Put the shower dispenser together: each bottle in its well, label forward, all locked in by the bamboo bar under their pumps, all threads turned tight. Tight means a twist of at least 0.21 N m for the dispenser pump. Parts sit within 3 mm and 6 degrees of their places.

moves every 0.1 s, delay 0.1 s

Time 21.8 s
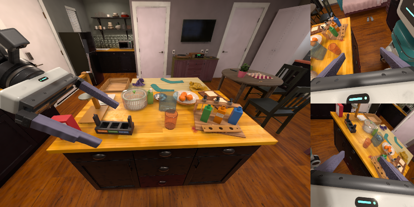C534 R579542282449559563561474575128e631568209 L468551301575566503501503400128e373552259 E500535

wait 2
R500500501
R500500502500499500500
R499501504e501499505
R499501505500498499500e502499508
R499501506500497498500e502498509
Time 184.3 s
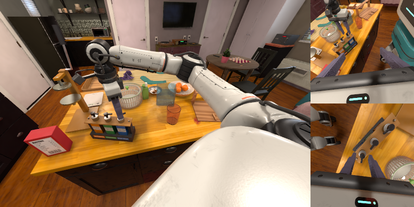C539 R457589334500600500442500581045e531537341 L426549261554566553568503427128e385550166 E458540

R500523500500482500500
R500514500500489500500
hold
hold
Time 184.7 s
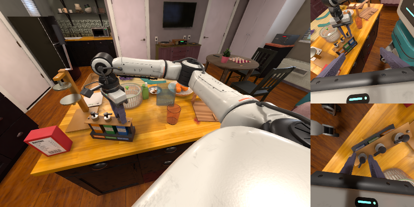C539 R457597334500600500426500567045e531540341 L426549261554566553568503427128e385550166 E458540

hold
R500500500500500500480
hold
hold
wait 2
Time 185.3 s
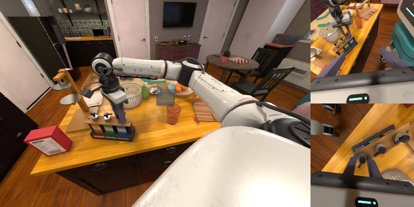C539 R457597334500600500426500567030e531540341 L426549261554566553568503427128e385550166 E458540

hold
R500500500500505500500
R499500500500514500494
R499500500500526500500
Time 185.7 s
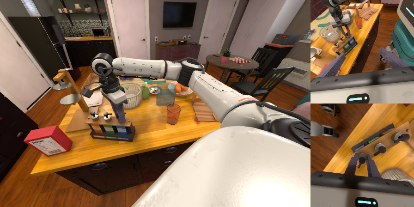C539 R457597334500600500433500574030e531540341 L426549261554566553568503427128e385550166 E458540

R499500500500538500500
R500500500500545500500
R500500499500548500500
R500500499500543500500
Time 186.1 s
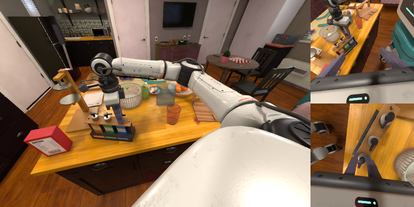C539 R457597334500600500489500599031e531541341 L426549261554566553568503427128e385550166 E458540

R500500500500534500500
R501500502500522500500
R501500501500511500500
hold
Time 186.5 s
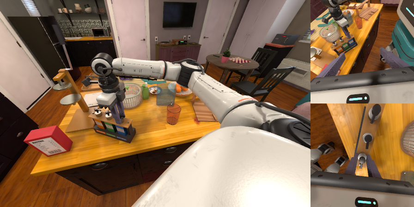C540 R457597334500600500523500597030e531541341 L426549261554566553568503427128e385550166 E458540

hold
R500502500
R500504500e500499500
R500506499e500500500
R500508499e500502500
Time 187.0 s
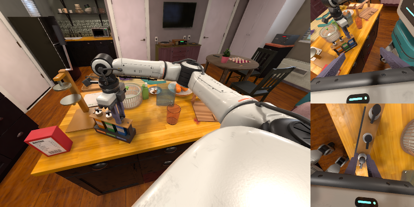C539 R457597334500600500523500597030e531541341 L426549261554566553568503427128e384550166 E458540

Re500503500
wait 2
R500504500500500500515
R500500500
R500493499
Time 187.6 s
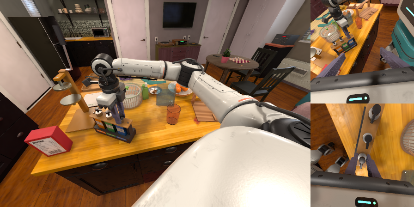C539 R457597334500600500523500597030e531540341 L426549261554566553568503427128e385550166 E458540

R500483499
R501472499
R503466498501500501500
R513469491503500504500
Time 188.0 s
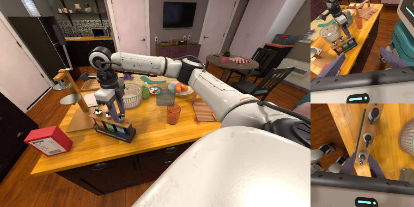C539 R457588333500600500523500597045e531536341 L426549261554566553568503427128e385550166 E458540

R523476483506500508500
R530479478508500510500
R531481476508501510500
R524486481505501508500
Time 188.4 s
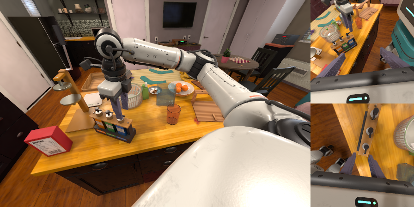C539 R467577326487599510523493597045e546533343 L426549261554566553568503427128e384550166 E458540

R515491488503501505500
R507496494
hold
hold
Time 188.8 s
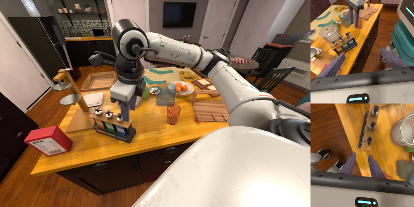C539 R473574321480597515525490596045e551532343 L426549261554566553568503427128e385550166 E458540

hold
hold
hold
hold
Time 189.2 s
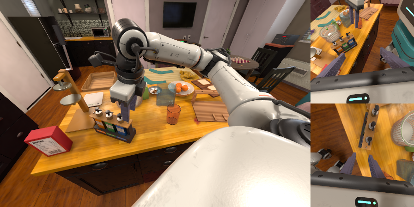C539 R473574321481597515525490596045e550532343 L426549261554566553568503427128e385550166 E458540

hold
hold
hold
hold
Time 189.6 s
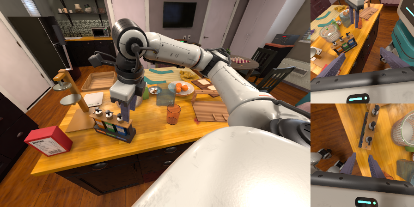C539 R473574321481597515525490596045e550532343 L426549261554566553568503427128e385550166 E458540

hold
hold
hold
hold
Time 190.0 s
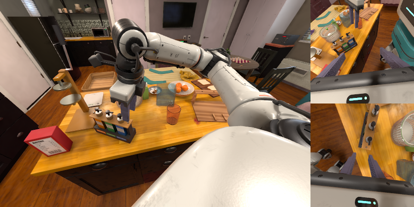C539 R473574321481597515525490596045e550532343 L426549261554566553568503427128e385550166 E458540

done
